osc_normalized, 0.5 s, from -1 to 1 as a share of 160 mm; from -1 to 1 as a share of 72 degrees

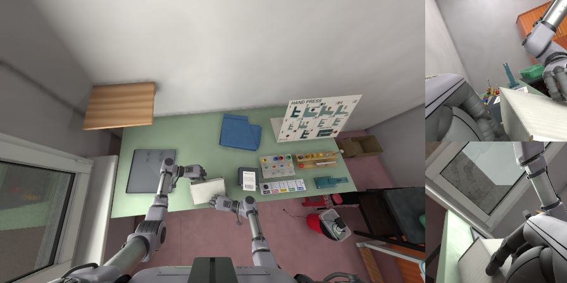R 181 5 54, 17 60 -79, 14 78 62, 5, tips 15 32 124, 22 61 125, 5 44 74, -11 40 66, -27 37 59. L 318 53 102, -20 -56 -81, -18 83 -53, 0, tips 21 -44 80, 20 -45 124, 5 -43 74, -11 -40 66, -27 -38 59. Base. Head 0 69. Camera 216 0 986, 36 0 -93, 0 -100 0

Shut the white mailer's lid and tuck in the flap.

[0.009, 0.004, -0.020, 0.019, 0.116, 0.092, 0.89, 0.000, 0.000, 0.000, 0.000, 0.000, 0.000, 0.000, 0.000, 0.000, 0.000, 0.000, 0.000, 0.000, 0.000, 0.000, 0.012, 0.002, -0.090, -0.002, 0.006, -0.003, 1.00, 0.000, 0.000, 0.000, 0.000, 0.000, 0.000, 0.000, 0.000, 0.000, 0.000, 0.000, 0.000, 0.000, 0.000, 0.000, 0.000, 0.000, 0.000, 0.000, 0.000]
